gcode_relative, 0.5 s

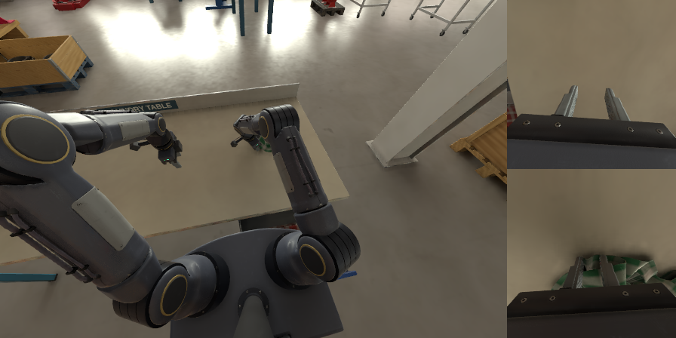R 640 -150 836, 17 -30 -94, 92 39 4, 26. L 502 210 1001, 14 0 -99, 99 0 14, 45. Base. Head -12 57. Camera 42 -13 1569, 53 -11 -84, -20 -98 0

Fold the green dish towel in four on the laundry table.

T1 G91 G1 X3.9 Y1.6 Z-1.0 A0.4 B-0.7 C-0.3 S19.2
